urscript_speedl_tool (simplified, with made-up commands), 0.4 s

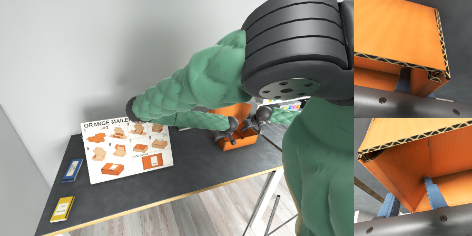R 468 648 934, -17 86 48, -95 -1 -32, 42. L 262 679 859, -15 88 45, -95 0 -32, 9. Base. Camera 700, 0 51 86, 100 -1 0

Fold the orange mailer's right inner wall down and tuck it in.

right: speedl(in_tool([0.022, -0.021, 0.038, 0.02, 0.00, -0.01]), a=5)
right: rq_move(179)
left: speedl(in_tool([0.000, 0.000, 0.000, 0.00, 0.00, 0.00]), a=5)
left: rq_move(235)
set_base([0.000, 0.000, 0.000])
